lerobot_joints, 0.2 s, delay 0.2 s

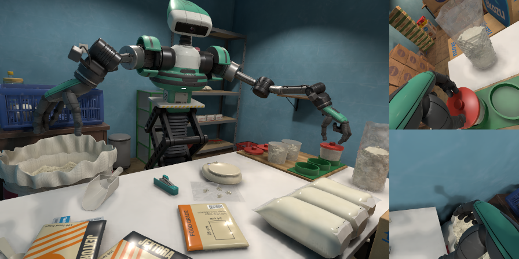R joints 82 52 -69 52 41 -101 119, 554 -589 932, 15 -9 -98, -53 -85 -1, 85, tips 15 -3 124, 21 97 126, 4 97 126, -13 98 122, -27 94 107. L joints 62 42 -44 62 39 -63 34, 679 396 868, 0 0 -100, -93 -36 1, 42, tips 15 -18 124, 23 -75 125, 6 -76 125, -10 -40 65, -22 -39 58. Torso joints 246. Base. Camera 1207 -572 1083, -85 49 -22, 48 87 7
{"right_j1.pos": 81.8, "right_j2.pos": 52.5, "right_j3.pos": -69.1, "right_j4.pos": 52.5, "right_j5.pos": 40.7, "right_j6.pos": -101.4, "right_j7.pos": 119.5, "right_grip.pos": 88, "right_thumb_x.pos": 14.9, "right_thumb_y.pos": -2.9, "right_thumb_z.pos": 124.2, "right_index_x.pos": 20.8, "right_index_y.pos": 96.8, "right_index_z.pos": 125.5, "right_middle_x.pos": 4.0, "right_middle_y.pos": 96.7, "right_middle_z.pos": 125.7, "right_ring_x.pos": -13.0, "right_ring_y.pos": 97.6, "right_ring_z.pos": 122.0, "right_little_x.pos": -26.8, "right_little_y.pos": 94.2, "right_little_z.pos": 107.2, "left_j1.pos": 62.5, "left_j2.pos": 41.7, "left_j3.pos": -44.5, "left_j4.pos": 62.3, "left_j5.pos": 38.9, "left_j6.pos": -63.5, "left_j7.pos": 33.5, "left_grip.pos": 44, "left_thumb_x.pos": 14.9, "left_thumb_y.pos": -18.5, "left_thumb_z.pos": 124.3, "left_index_x.pos": 23.5, "left_index_y.pos": -75.3, "left_index_z.pos": 125.3, "left_middle_x.pos": 6.5, "left_middle_y.pos": -75.5, "left_middle_z.pos": 125.4, "left_ring_x.pos": -10.0, "left_ring_y.pos": -40.1, "left_ring_z.pos": 65.0, "left_little_x.pos": -21.7, "left_little_y.pos": -39.1, "left_little_z.pos": 58.0, "t1.pos": 245.9, "forward.pos": 0.0, "left.pos": 0.0, "turn_left.pos": 0.0}

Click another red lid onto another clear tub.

{"right_j1.pos": 81.8, "right_j2.pos": 52.6, "right_j3.pos": -69.0, "right_j4.pos": 52.6, "right_j5.pos": 40.7, "right_j6.pos": -101.5, "right_j7.pos": 119.5, "right_grip.pos": 89, "right_thumb_x.pos": 15.0, "right_thumb_y.pos": -3.0, "right_thumb_z.pos": 124.9, "right_index_x.pos": 20.9, "right_index_y.pos": 96.9, "right_index_z.pos": 125.5, "right_middle_x.pos": 4.1, "right_middle_y.pos": 96.6, "right_middle_z.pos": 125.7, "right_ring_x.pos": -13.0, "right_ring_y.pos": 97.8, "right_ring_z.pos": 122.0, "right_little_x.pos": -27.3, "right_little_y.pos": 96.8, "right_little_z.pos": 105.9, "left_j1.pos": 55.9, "left_j2.pos": 50.2, "left_j3.pos": -42.2, "left_j4.pos": 83.6, "left_j5.pos": 39.0, "left_j6.pos": -72.0, "left_j7.pos": 42.9, "left_grip.pos": 52, "left_thumb_x.pos": 15.0, "left_thumb_y.pos": -14.4, "left_thumb_z.pos": 124.2, "left_index_x.pos": 23.5, "left_index_y.pos": -79.0, "left_index_z.pos": 125.2, "left_middle_x.pos": 6.5, "left_middle_y.pos": -79.5, "left_middle_z.pos": 125.3, "left_ring_x.pos": -10.0, "left_ring_y.pos": -40.1, "left_ring_z.pos": 65.7, "left_little_x.pos": -21.5, "left_little_y.pos": -39.4, "left_little_z.pos": 59.4, "t1.pos": 245.9, "forward.pos": 0.1, "left.pos": 0.1, "turn_left.pos": 0.0}
